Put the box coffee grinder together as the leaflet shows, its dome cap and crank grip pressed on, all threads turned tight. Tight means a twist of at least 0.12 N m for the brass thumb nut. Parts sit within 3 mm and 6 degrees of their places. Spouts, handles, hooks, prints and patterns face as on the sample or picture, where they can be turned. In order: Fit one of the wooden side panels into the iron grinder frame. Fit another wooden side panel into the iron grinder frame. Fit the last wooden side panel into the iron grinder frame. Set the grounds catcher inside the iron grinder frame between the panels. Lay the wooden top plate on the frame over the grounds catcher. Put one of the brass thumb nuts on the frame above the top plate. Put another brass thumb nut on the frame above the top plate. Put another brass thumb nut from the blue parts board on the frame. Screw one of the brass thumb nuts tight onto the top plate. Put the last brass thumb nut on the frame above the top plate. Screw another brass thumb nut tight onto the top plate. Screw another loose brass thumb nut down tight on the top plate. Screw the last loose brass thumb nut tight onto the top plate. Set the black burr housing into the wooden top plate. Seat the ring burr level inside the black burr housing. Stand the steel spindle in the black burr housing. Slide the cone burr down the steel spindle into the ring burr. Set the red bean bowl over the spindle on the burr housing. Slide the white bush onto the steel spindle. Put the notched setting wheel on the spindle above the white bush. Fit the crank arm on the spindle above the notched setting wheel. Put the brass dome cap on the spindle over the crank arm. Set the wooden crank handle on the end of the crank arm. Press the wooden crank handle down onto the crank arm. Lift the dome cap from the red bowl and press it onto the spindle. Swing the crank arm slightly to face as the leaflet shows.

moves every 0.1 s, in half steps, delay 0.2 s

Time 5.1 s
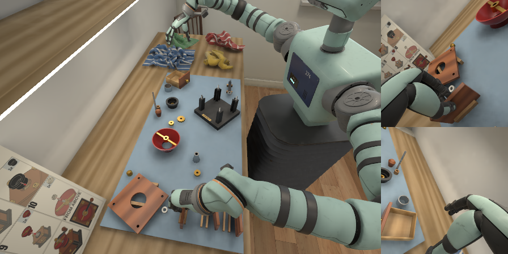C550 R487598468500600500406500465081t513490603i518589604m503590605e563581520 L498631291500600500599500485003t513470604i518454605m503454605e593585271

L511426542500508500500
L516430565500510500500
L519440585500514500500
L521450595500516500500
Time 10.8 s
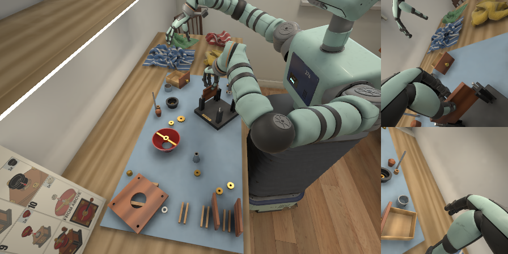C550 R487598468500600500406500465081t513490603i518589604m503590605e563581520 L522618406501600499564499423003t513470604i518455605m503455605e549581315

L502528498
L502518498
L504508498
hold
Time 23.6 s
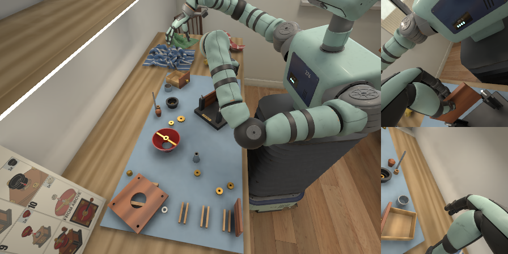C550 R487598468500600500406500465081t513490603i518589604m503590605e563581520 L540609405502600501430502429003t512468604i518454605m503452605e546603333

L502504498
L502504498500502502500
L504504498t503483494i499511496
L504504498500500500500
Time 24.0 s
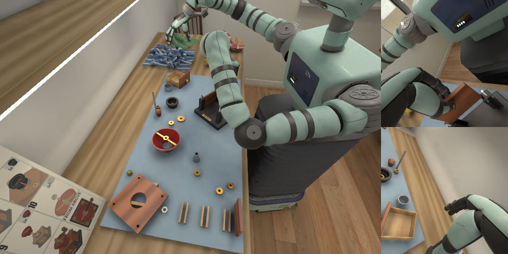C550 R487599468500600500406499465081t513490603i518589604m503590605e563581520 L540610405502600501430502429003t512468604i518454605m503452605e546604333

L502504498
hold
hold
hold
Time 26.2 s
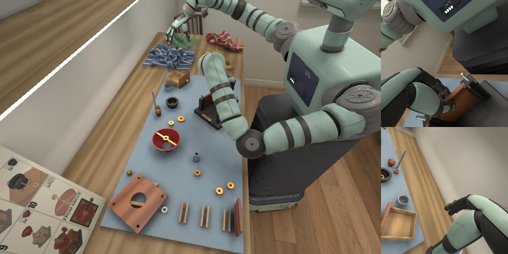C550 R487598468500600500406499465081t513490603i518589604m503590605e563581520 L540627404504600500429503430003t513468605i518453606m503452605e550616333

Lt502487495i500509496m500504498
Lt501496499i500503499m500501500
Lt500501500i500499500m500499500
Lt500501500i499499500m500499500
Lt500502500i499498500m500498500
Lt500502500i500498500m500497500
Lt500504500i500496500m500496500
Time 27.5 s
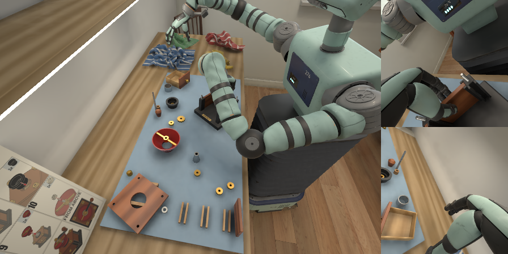C550 R487598468500600500406499465081t513490603i518589604m503590605e563581520 L540627404504600499429502430014t513474605i517448606m503448605e549616333

L503444478500488500500t500503500i500498500m500498500
L503438458500478500500
L500448442500470500500e506480442
L500466432498464502500e516494433
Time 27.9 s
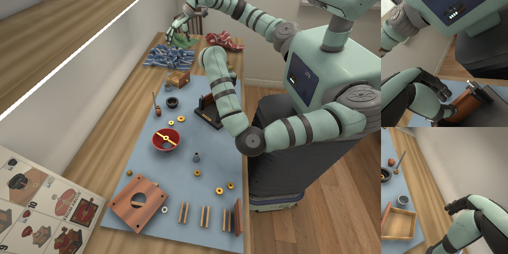C550 R487599468500600500406499465081t513490603i518589604m503590605e563581520 L540619403504600499432502427016t512475605i518446606m503446605e548610331

L500478430498462500500
L500482432500462500500
L500486432500464500500
L500490432498464500500
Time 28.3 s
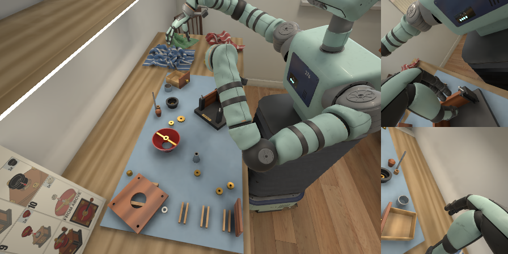C550 R487598468500600500406499465081t513490603i518589604m503590605e563581520 L539611389503600499453501412020t512477605i518445606m503445605e551607316

L500492432498464500500
L500494432498462500500e542504441
L500496432498462500500e546506444
L500496432498464500500e550500444
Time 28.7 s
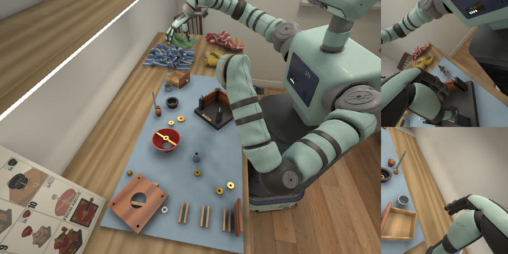C550 R487598468500600500406499465081t513490603i518589604m503590605e563581520 L539609376503600500476500403020t512477605i518445606m503445605e559606300

L502496432498464500500e552498446
L502500432498464502500
L500500432498462502500
L498500432500462500500
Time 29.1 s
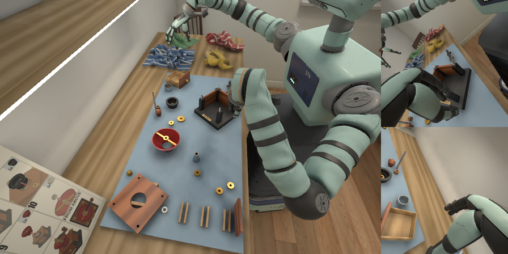C550 R487598468500600500406499465081t513490603i518589604m503590605e563581520 L538609361502600500505500400020t512477605i518445606m503445605e570607287

L500500434500464500500
L500502434498464500500e555500470
L500502434498462500500e553502474
L500502432498462500500e555498476
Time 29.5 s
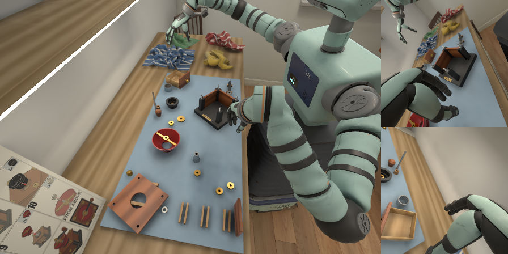C550 R487598468500600500406499465081t513490603i518589604m503590605e563581520 L538609344502600500537500407020t512477605i518445606m503445605e584606277

L500502432498464502500e555498478
L500504434498464502500e551498482
L500506434498462500500e546500486
L500504434498462500500e546502488
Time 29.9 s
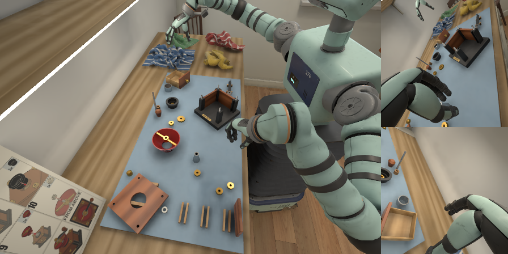C550 R487598468500600500406499465081t513490603i518589604m503590605e563581520 L537610329501600500562500421020t512477605i518445606m503445605e597606271

L500506434500462500500e544504491
L500508434500462500500e540506493
L500510434498464500500e532510497
L500512434498464500500
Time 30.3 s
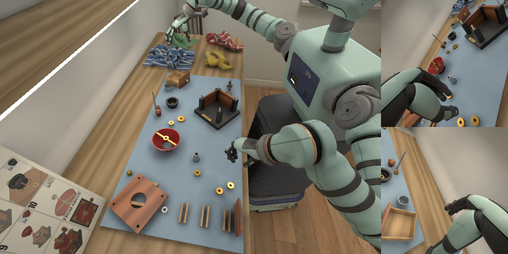C550 R487598468500600500406499465081t513490603i518589604m503590605e563581520 L536612314501600501582500442020t512477605i518445606m503445605e608606269

L502516434498462500500
L502520434498462502500
L500524438498466502500e520526505
L498530446498470500500e516530505
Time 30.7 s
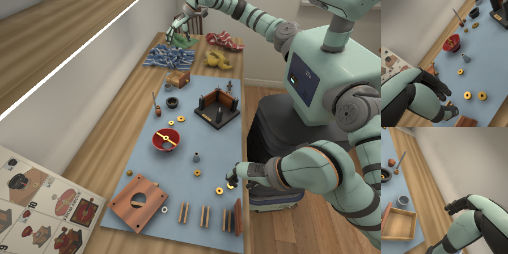C550 R487598468500600500406500465081t513490603i518589604m503590605e563581520 L536615299501600500595499468020t512477605i518445606m503445605e616608268

L499534464500478500500e510528508
L501532482500488500500e506526508
L502516494498494500500
hold
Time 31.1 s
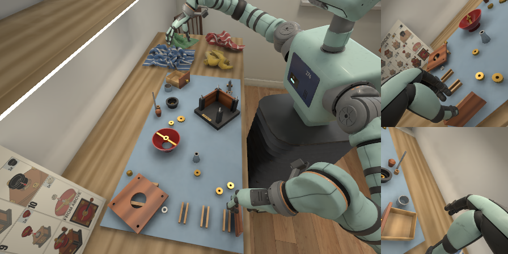C550 R487598468500600500406500465081t513490603i518589604m503590605e563581520 L535622287500600501599500490020t512477605i518445606m503445605e621614269

hold
hold
hold
L502498500
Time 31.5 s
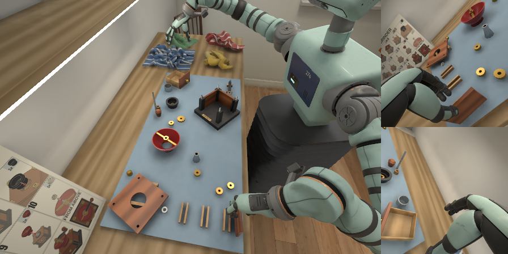C550 R487598468500600500406500465081t513490603i518589604m503590605e563581520 L535625286500600500600500493020t512477605i518445606m503445605e621616270

L502506500
L504518502
L504524504t500493500i500507500m500505500
L502526502
L502518502t500493500i500507500m500506500
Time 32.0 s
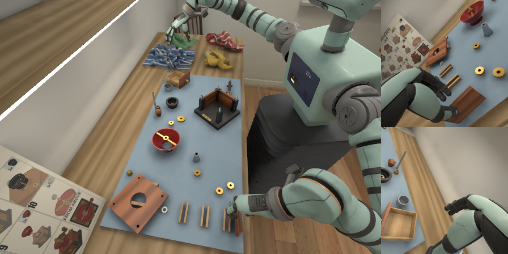C550 R487598468500600500406500465081t513490603i518589604m503590605e563581520 L535627286500600500600500492020t512477605i518445606m503445605e622617270

L502506502t500493499i500508499m500506499
Lt500494499i500507499m500506499
L502498500t500499499i500502499m500505500
Lt501494498i500504498m500500499
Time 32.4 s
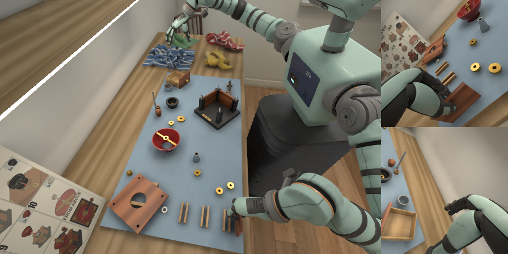C550 R487598468500600500406500465081t513490603i518589604m503590605e563581520 L535631287500600500600500492007t512471605i518452606m503450606e623621271

Lt502487496i499508497m501501499
Lt502481493i499511496m501503498
Li499512495m501505498
Li499513495
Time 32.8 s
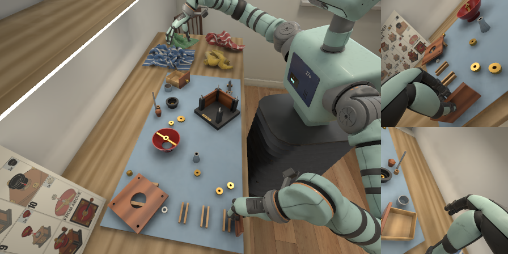C550 R487598468500600500406500465081t513490603i518589604m503590605e563581520 L535632287500600500600500492004t513470605i518454606m503453605e623621271

hold
hold
hold
hold
hold
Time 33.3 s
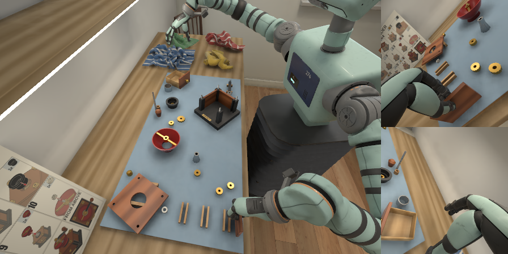C550 R487598468500600500406500465081t513490603i518589604m503590605e563581520 L535632287500600500600500492003t512469604i517454606m504453605e623621271

L502498502
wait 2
L502480502
L502460504e488478490
L503440518500504500500
L503428536500508500500
L504428560500512500500
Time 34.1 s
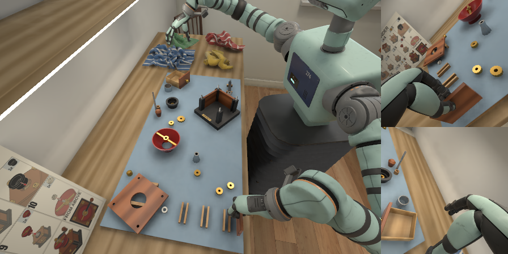C550 R487598468500600500406500465081t513490603i518589604m503590605e563581520 L535628287500600500600500492003t512469604i517454606m504453605e622618270

L505436580502518500500e472442489
L505446590502520500500e462448495
L505454596502520500500
L505462600502520502500
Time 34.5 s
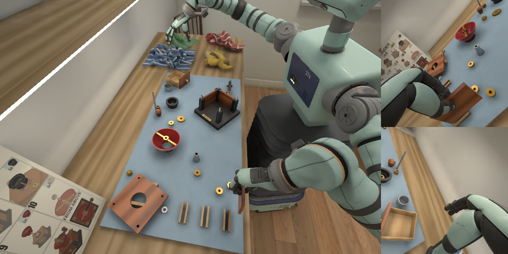C550 R487598468500600500406499465081t513490603i518589604m503590605e563581520 L536613299500600500599500483003t512469604i517454606m504453605e617604267

L505466602502522502500e448456506
L506468604502522500500e434468510
L506472604502522500500e421480519
L504474604502522502500e411490527
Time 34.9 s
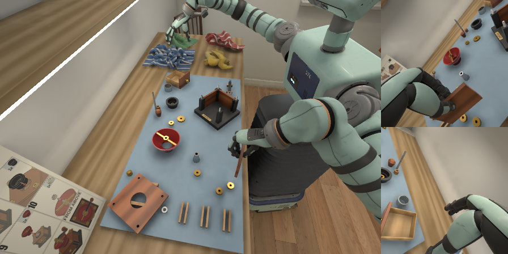C550 R487598468500600500406500465081t513490603i518589604m503590605e563581520 L536605321500600500595500469003t512469604i517454606m504453605e608592267

L504476606502524502500e403496535
L506478608502524500500e401494543
L506482608502524500500e402496553
L506486608502524500500e404498563
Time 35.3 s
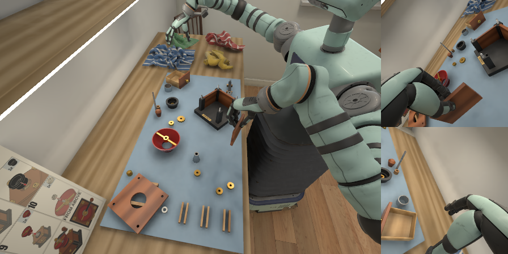C550 R487598468500600500406500465081t513490603i518589604m503590605e563581520 L537600343500600500589500453003t512469604i517454606m504453605e589588273

L506492608504522500500e410502569
L506502608502522502500e416508575
L508514604502522502500e427518577
L507530588502520502500e444534566
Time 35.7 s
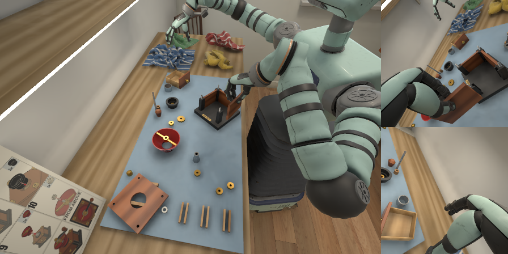C550 R487598468500600500406500465081t513490603i518589604m503590605e563581520 L538597366500600500580500439003t512469604i517454606m504453605e569585286

L504544566502514502500t503483494m500506497
L503544538502508500500
L505534516502504500500
L504518504
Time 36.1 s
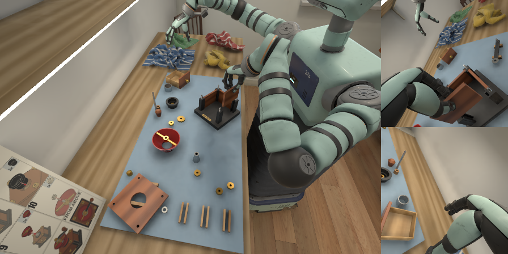C550 R487599468500600500406500465081t513490603i518589604m503590605e563581520 L538604385500600500571500429003t512469605i517454606m504453605e556590300

hold
hold
hold
L502500498504500502500
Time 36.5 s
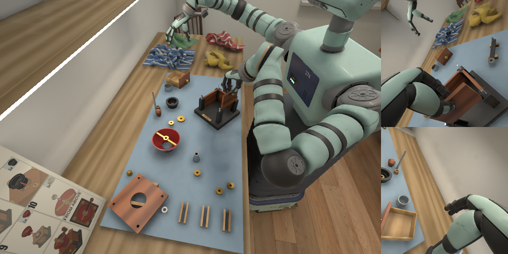C550 R487598468500600500406499465081t513490603i518589604m503590605e563581520 L539609387500600501569501428003t513469605i517454606m504453605e556595302

L504502496506500502500
L504504496
L502506498502498500500
L502506500
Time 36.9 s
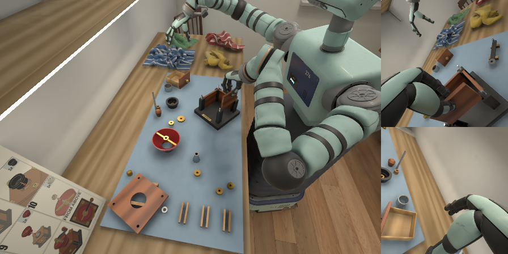C550 R487599468500600500406500465081t513490603i518589604m503590605e563581520 L539610387499600504569503428003t513469605i517454606m504453605e557596301

L502504500
hold
L504498498
hold
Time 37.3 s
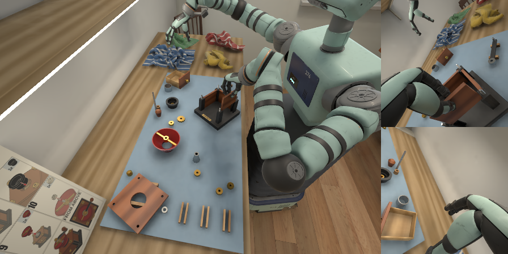C550 R487598468500600500406499465081t513490603i518589604m503590605e563581520 L539612387499600504570504429003t513469605i517454606m504453605e557598301

hold
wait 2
L502512498
L502526498e506538502
L502534498e508546502
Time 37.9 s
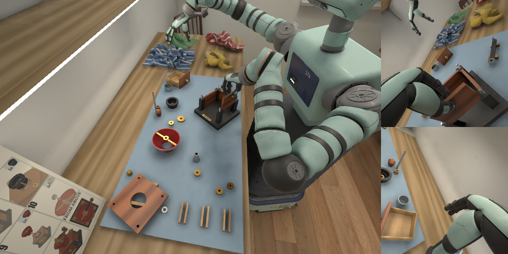C550 R487598468500600500406499465081t513490603i518589604m503590605e563581520 L539612387499600504570504429003t513469605i517454606m504453605e557598301

L502538500500502500500e510542500
L504538500
L504536498
L502528498
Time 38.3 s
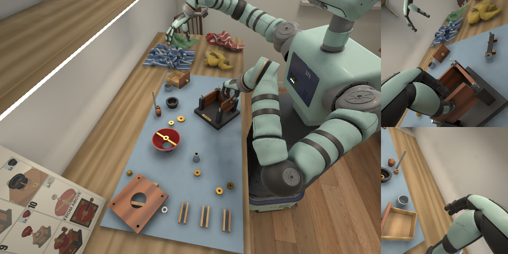C550 R487599468500600500406500465081t513490603i518589604m503590605e563581520 L539619387499600504570503428003t513469605i517454606m504453605e559606301

L502518500
L502508500
hold
hold
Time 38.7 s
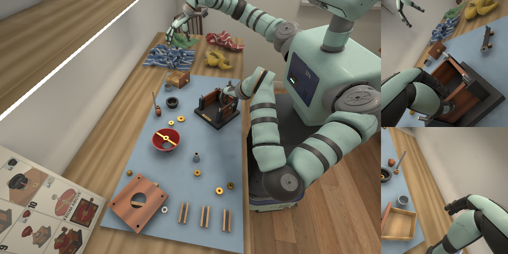C550 R487598468500600500406499465081t513490603i518589604m503590605e563581520 L539626387499600504569503428003t513469605i517454606m504453605e561612300

R504478498500496500500t500502501i500498501m500497500 Lt503487495i500509496m500504498
R504462496500492500500t500508501i500492501m500492500 L502494498t501496499i500503499m500501500
R504460492498484504500t500511501i500489501m500488500 L502480498t500501500i500499500m500499500
R506464490496474506500t500512500i500488500m500488500 L502462496i499499500m500499500
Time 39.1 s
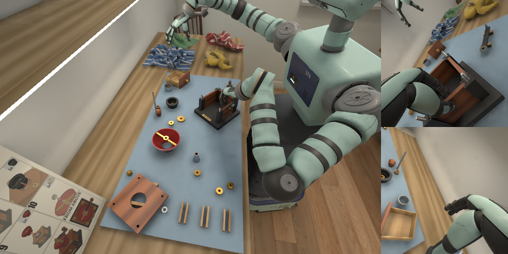C550 R487598468500600500407500464081t513490603i518589604m503590605e563580520 L539627387499600504569503428003t513469605i517454606m504453605e561612300

R508472490496468506500t500512500i500489500m500488500 L495448478500496500500t500501500i499498500m500498500
R508482490496466506500t500512500i500489500m500488500 L486440454500490500500t500502500i500498500m500497500e511460470
R508490488496466506500t500514500i500488500m500488500 L478448429500486500500t500505500i500494499m500495499
R508494486498464506500t500513500i500489500m500488500 L471464409500484498500
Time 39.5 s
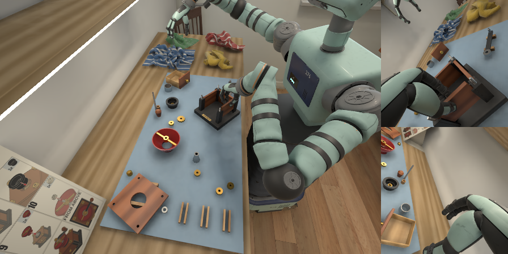C550 R487590466497600497415496447058t513504604i518574605m503575605e561580519 L538620385499600504570503429008t513470605i518451607m504450606e560606299

R508498486498464508500t500511500i500488500m500488500 L469478403498482498500m500497500
R506502488496466508500t500508500i500494500m500495500 L467484403498480500500i500499500e554496450
R506504490498466508500t500503500i500495500m500495500 L467488403498480500500e555502456
R508504490498466508500t500500499m500499500 L467492403498480500500e551500462
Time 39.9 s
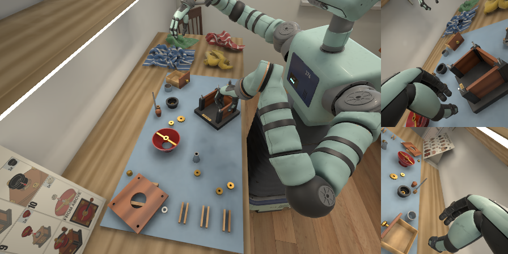C550 R488589463492600494433490427029t513518605i518560606m503560605e560583518 L532612367500600504578502438017t513475605i518445606m504446605e569600287

R508506488498466508500t500504499i500495499m500496499 L467496401498480500500e549500468
R506508488498466508500t500501500i500498500m500499500 L467498401498480500500e543500475
R508508490500466508500t500506499i500496499m500498499 L467498403498480500500e539500479
R508510490500466510500t500499500i500502500m500501500 L467500403498480500500e532502485
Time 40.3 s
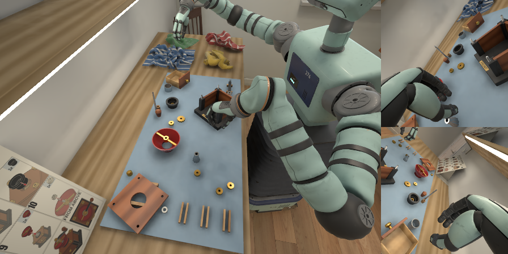C550 R489591461488599489455485412021t513522604i518555605m504556605e558587517 L524610346500600503587502450017t513475605i518446606m504445605e581600278

R508508488500466510500 L467500403496480500500e524502489
R508510490500466510500t500498501 L467500403496480500500e518502491
R506510490500466510500 L467500403498480500500e514502494
R506512490502466510500 L467500405498480500500e506502498
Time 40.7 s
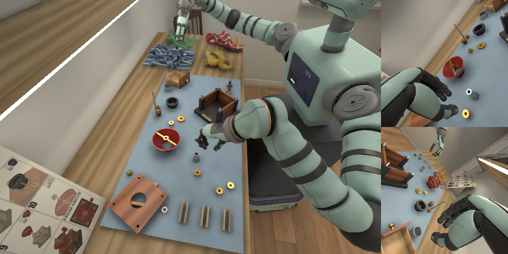C550 R490593458484598486481483403018t513524604i518554605m504556605e555591514 L516610324500600502593501464017t513475605i518446606m504445605e590599273

R506514490502466512500 L471500411496482500500e502502500
R508514490502466512500 L473498421496484500500e496500502
R508514490502466512500 L480498443498488500500e492504504
R508516490502466512500 L487498464498492502500
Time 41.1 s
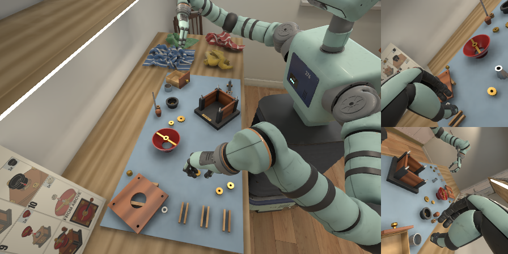C550 R491597456480596482509483402020t513523605i518556605m504556605e552594511 L508611303500600501597500477017t513475605i518446606m504445605e592599272

R508518490502468512500 L493498482
R506518490504468512500 L500498496500498500500
R506520490504468512500
R508522490504466514500
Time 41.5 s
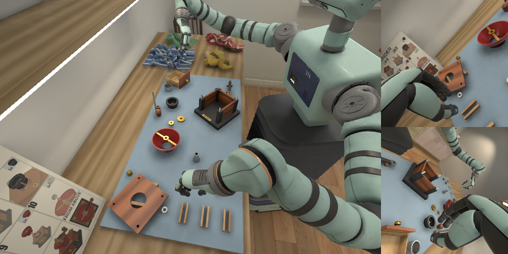C550 R492601453477595478535487407020t513523605i518556605m504556605e550597508 L505611293499600500599501484017t513475605i518446606m504445605e592599272

R508524492504466514500
R508528490504468514500
R508536490504468514500
R508542490504468514500
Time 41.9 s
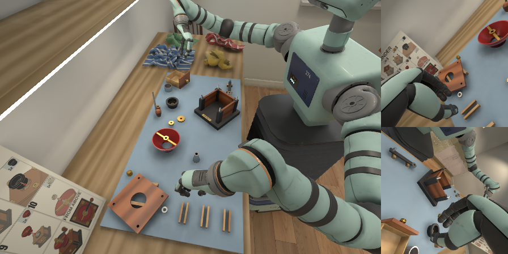C550 R493606451473593475559495419020t513523605i518556605m504556605e547599504 L505611293500600501599500484017t513475605i518446606m504445605e592599272

R506550492506472514500
R506558494504478512500e497542482
R504552496502486508500e501542484
R504536498502494504500e502528490
